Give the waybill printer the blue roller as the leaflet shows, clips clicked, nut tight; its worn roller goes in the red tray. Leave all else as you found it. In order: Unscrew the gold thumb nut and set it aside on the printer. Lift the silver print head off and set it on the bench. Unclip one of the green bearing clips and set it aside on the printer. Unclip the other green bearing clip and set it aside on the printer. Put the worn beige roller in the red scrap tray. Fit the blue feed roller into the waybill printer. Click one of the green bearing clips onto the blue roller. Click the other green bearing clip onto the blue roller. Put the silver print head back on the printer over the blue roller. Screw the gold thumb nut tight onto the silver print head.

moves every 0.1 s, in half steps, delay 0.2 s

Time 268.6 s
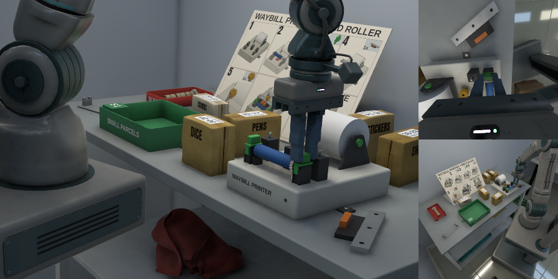C516 R542579496501600500420501441021e476462490

R501506502
R501500502
R501494502
hold
hold
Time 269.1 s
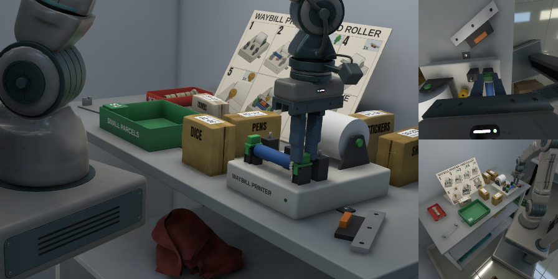C516 R542579496501600500420501441021e476463491

R501494502500502500510
hold
hold
hold
R499498498
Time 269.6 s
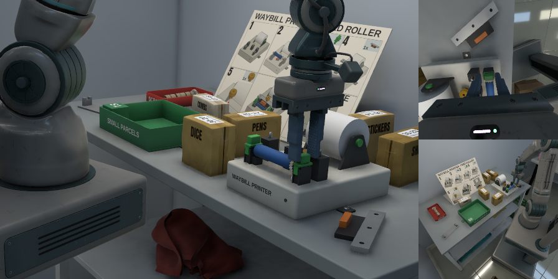C516 R542578496501600500419501441031e476462491

R499486498
R501474497500506500500
R507478495500528500503
R511492489501552502505
R516500485501572502500
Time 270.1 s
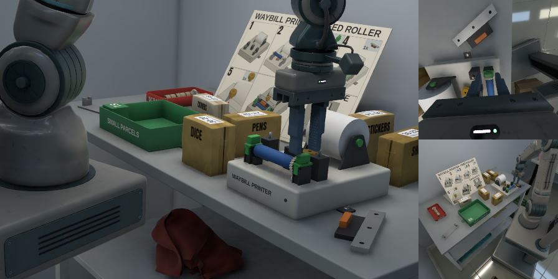C516 R542575496501600500417501444031e474461491

R519502482500584500503
R518500480500588500500
R518500480500590500503
R519500482498590501500e515506500
R519502482498590501503e516508502
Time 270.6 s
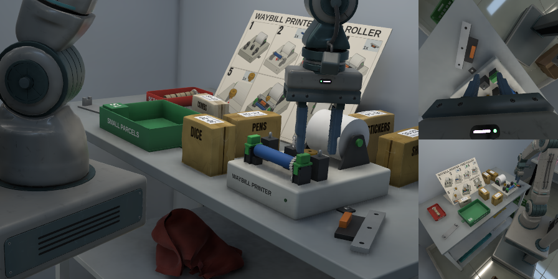C516 R546575492501600501400500508042e476462492

R521500481500590500500
R518500480500590500500
R518498480500590500500
R519502482500590500505
R521500481498590501500
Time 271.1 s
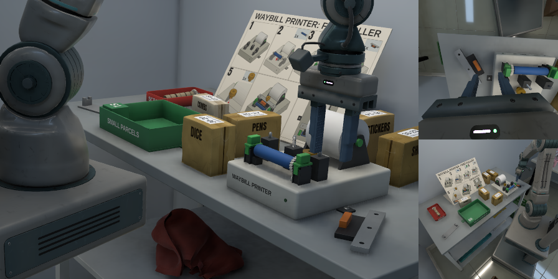C516 R551575487500600500436500577045e480464494

R519500482498590501503
R519500482500590500500
R519506482500586500500
R515530483500572500500
R511556489500552500500
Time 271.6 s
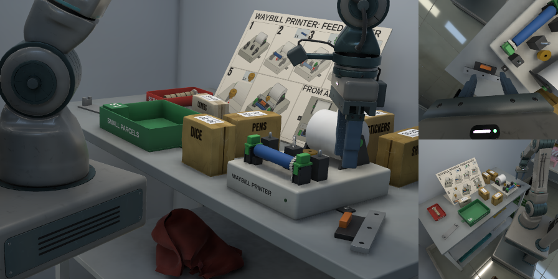C516 R556575482500600500509500600053e484467497

R506566493500530500500
R501558497
R498534501
hold
R500500500
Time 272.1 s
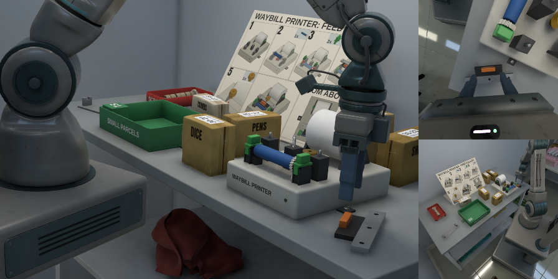C516 R558588480500600500541500591053e493472498

hold
R500502500
R500516500
R498530501
R498540501
R500540500
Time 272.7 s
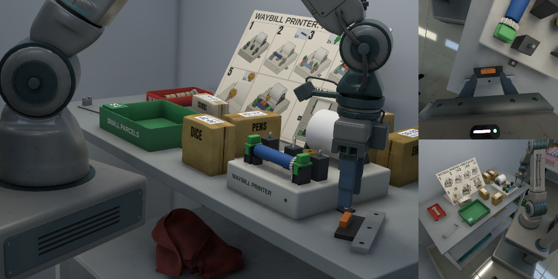C516 R558590480500600500540500591053e494473498

R500534500
R500524500
R500512500499498498500
R500506500
hold
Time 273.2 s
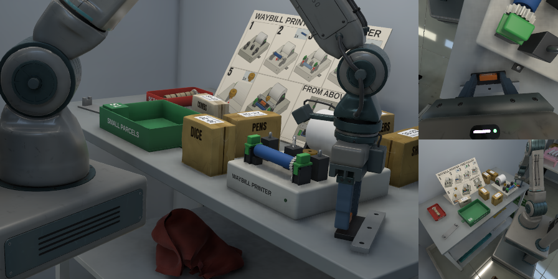C516 R558598480500600500540500591053e499477498

hold
R500498500500500500460
R500498500500500500460
R500500500500500500460
R500500500500500500490
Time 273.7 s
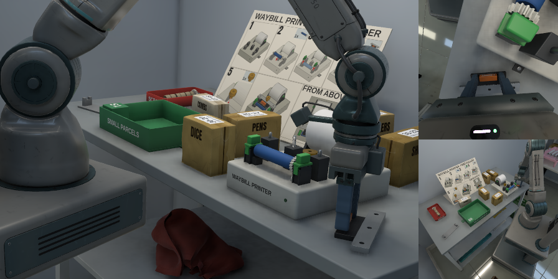C516 R558599480501600500540500592039e499477498

R500500500500500500490
R500500500500500500490
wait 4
R500478500
R500452500
R501418502
R498398501
R497394503500496500500
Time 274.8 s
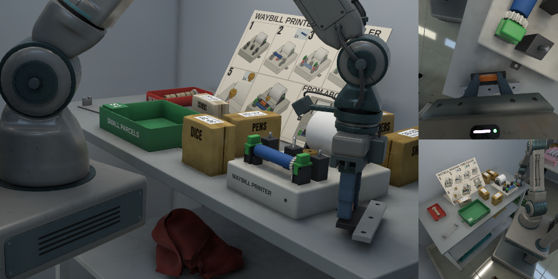C516 R558593480501600500540500592039e497475498

R491406510500490500500
R479434523500476500500
R466464539501458502500
R452486558501440502500
R443496569500428500500
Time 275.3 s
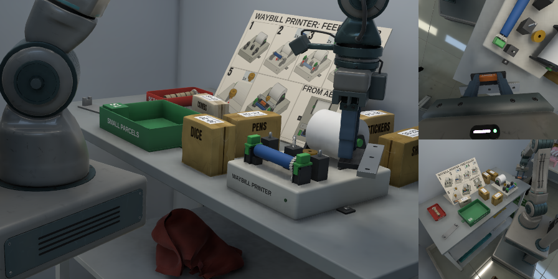C516 R555571484501600500529500596039e483466499

R437498574500422500500
R434500573500422500500
R442500566500428500500
R449500556500438500500
R465502542500456500500
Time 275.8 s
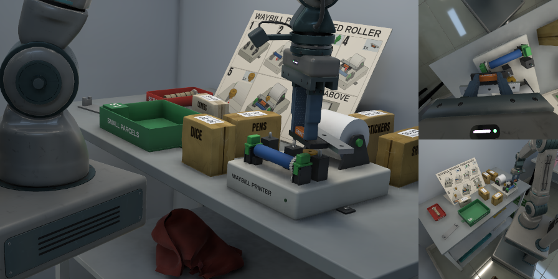C516 R540570501501600500466500594039e470460500

R478504526501474502500
R492502512501488502500
R497500503
hold
hold
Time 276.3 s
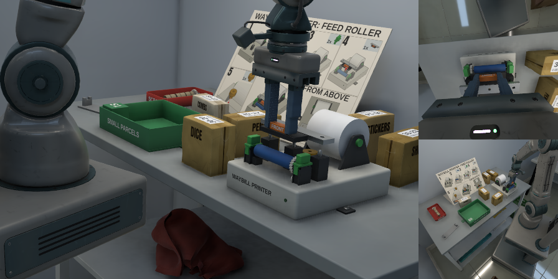C516 R533571509500600500440500580039e464458501

R502506499
R500512500
R500516500
R500516500
R500516500
R500516500
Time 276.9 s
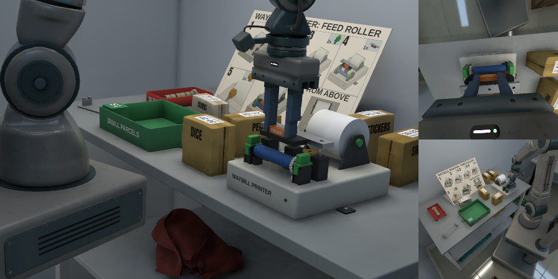C516 R533573509500600500440500580039e465459501

R500516500
R500516500
hold
hold
hold
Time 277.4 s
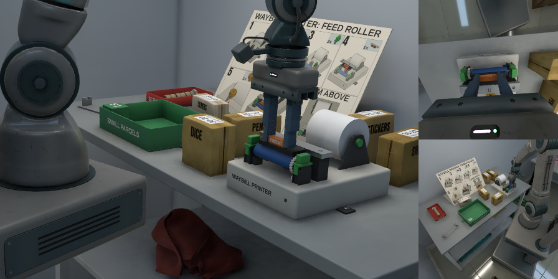C516 R533577509500600500440500580039e468460501

R500502500500500500515
hold
hold
hold
R500496500
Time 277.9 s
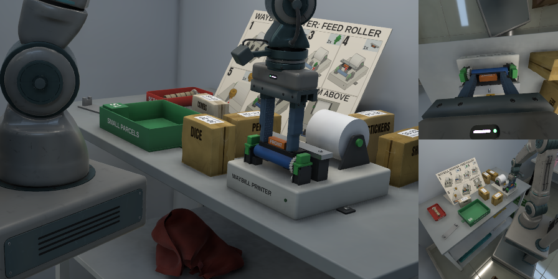C516 R533577509500600500440500580054e468460501

R500480500
R503464501500500500497
R514466509
R530480521500500500493
R551494538
R567498549500500500496
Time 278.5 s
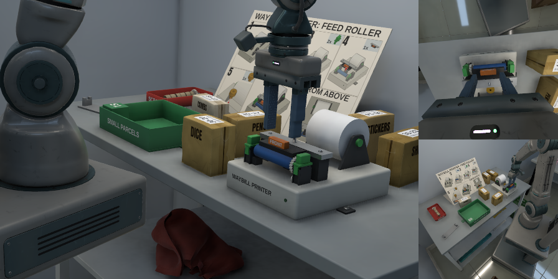C516 R535571510501600500440500580044e466459501

R563500546
R548500535
R524500518
hold
hold
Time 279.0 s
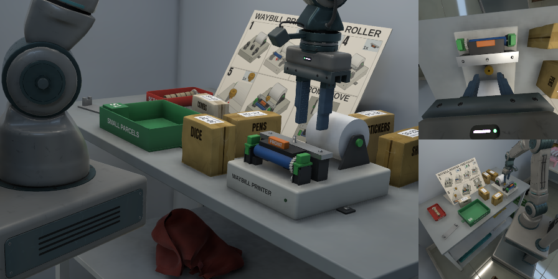C516 R549571520500600500440500580040e476463506

hold
hold
R500520500
R498542501
R498558501
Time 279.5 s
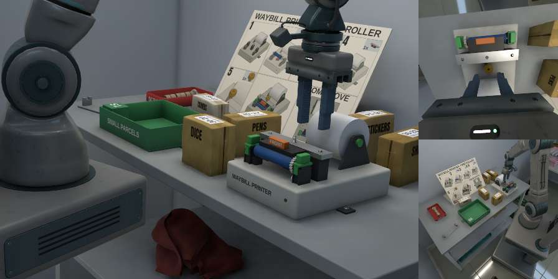C516 R549571520501600500440500580040e477463506

R500558500
R500546500
R500532500
R498518501
R500508500
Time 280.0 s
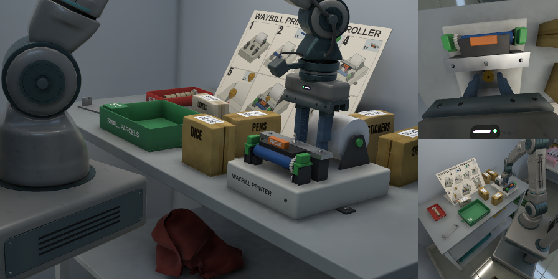C516 R549584520500600500440500580040e484467508

R500502500
hold
R500500500500500500460
hold
R500500500
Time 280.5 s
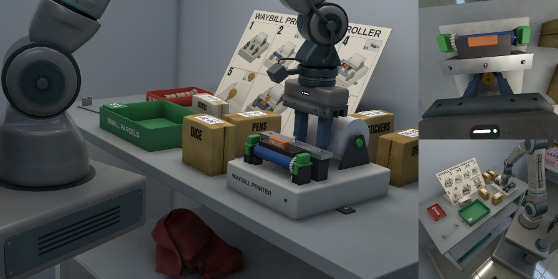C516 R549586520500600500440500580040e485468508

hold
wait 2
R500474500
R500448500
R500424500
R499422498500494500500
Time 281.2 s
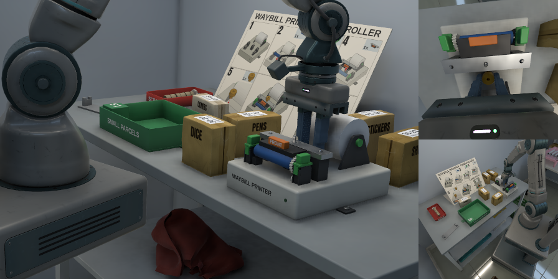C516 R549583520501600500440500580027e484467508

R497442497501476502500
R494472496501452502500
R491492493500426500500
R488498492500408500500
R485498489500398500500
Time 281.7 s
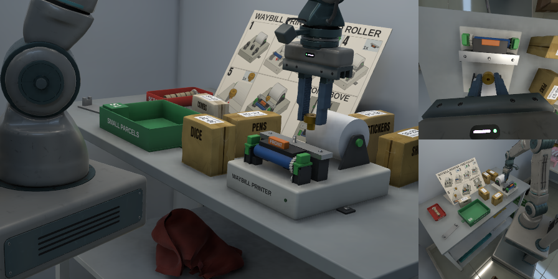C516 R548569519500600500424500565027e476463505

R486500491500394500500
R486500491502392499500
R485500489502392499500
R485500489500392500500
R486500491500394500500
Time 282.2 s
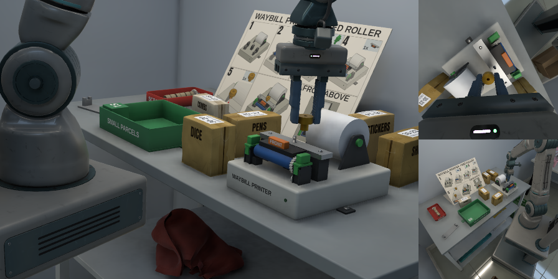C516 R544569517500600500402500480027e474461501

R487498490500398500500
R487500490500408500500
R491502493500430500500
R495504498500454500500
R497502499500476500500
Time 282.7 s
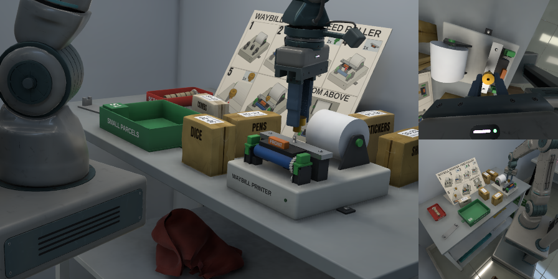C516 R541569514500600500452500412027e471460497

hold
hold
hold
R500506500
R499514498
R499520498
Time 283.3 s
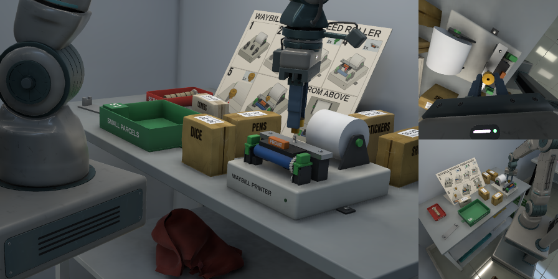C516 R540570514500600500466500406027e471460496

R500518500
hold
hold
R500504500500518500500
R500504500500540500500
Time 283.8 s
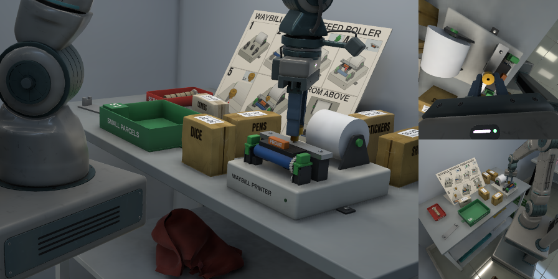C516 R540573514500600500466500406027e473461496

R500504500500576500500
R500504500500606500500
R501504502500624500500e502500510
R503504501500630500500
R502504499500630500500
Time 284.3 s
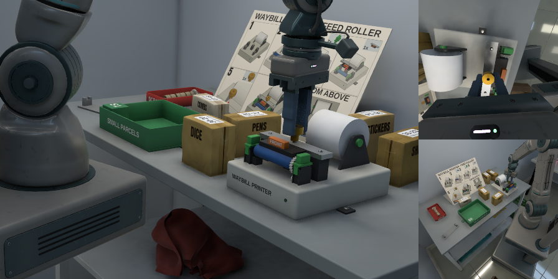C516 R540573514500600500427500432027e472461498

R502502499498630501500
R502502499498630501500
R502502499498630501500
R502502499500630500500
R502502499500630500500
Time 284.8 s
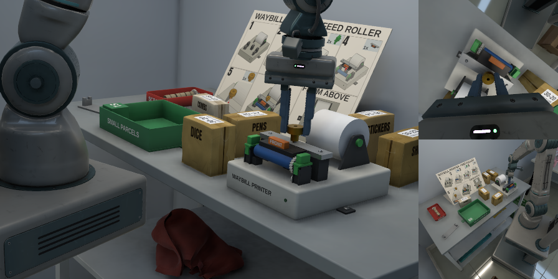C516 R540573514500600500407500536027e472461501

R502502499498630501500
R502502499498630501500
R502502499500630500500
R502502499500630500500
R502502499498630501500
